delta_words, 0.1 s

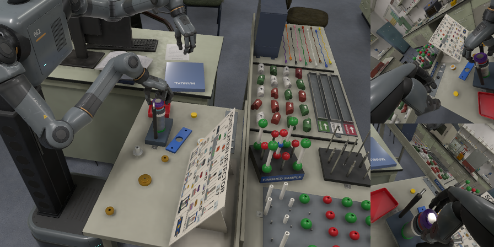R -97 777 1034, 1 100 -1, 98 -1 21, 51, tips 16 10 124, 26 78 125, 6 78 125, -13 42 57. L 4 649 1236, 0 100 0, -63 0 77, 24, tips 17 -26 123, 25 -67 124, 6 -67 125, -13 -40 67. Base. Camera 958, 1 66 75, 100 -2 0

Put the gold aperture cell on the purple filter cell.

R right 0 open 8t500499500i501506500m500507500r500499505 L right 0t500500500i500499500m500500500r500500500 B500500500
